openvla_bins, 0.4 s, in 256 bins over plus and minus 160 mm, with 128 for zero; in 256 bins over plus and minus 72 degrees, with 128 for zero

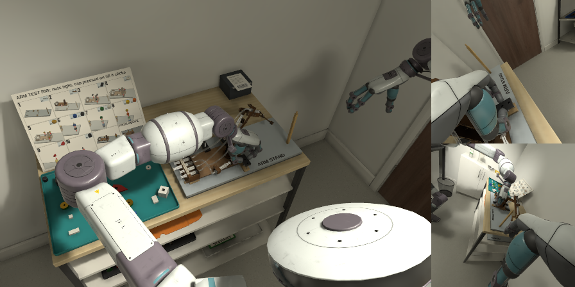R 576 -131 1209, -4 67 75, -100 -2 -4, 119, tips 21 -14 152, 30 130 154, 6 130 155. L 110 62 1238, -5 70 72, -89 30 -35, 8, tips 24 -38 133, 26 -76 135, 9 -56 78. Base. Camera 1015, 4 -67 -75

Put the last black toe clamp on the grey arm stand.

128 128 128 128 128 128 255 128 128 128 128 128 128 128 128 128 128 134 134 128 128 128 0 128 128 128 128 128 128 128 128 128 128 128 128
